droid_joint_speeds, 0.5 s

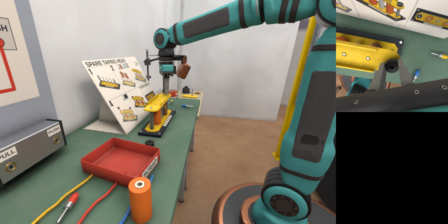R joints 24 -5 107 0 77 133, 552 -224 120, 0 0 -100, 38 -92 0, 27. Camera 377 552 303, 19 -92 -35, -98 -21 0

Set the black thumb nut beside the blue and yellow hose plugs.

[0.00, 0.00, -0.01, 0.00, 0.01, -1.64, 1.00]
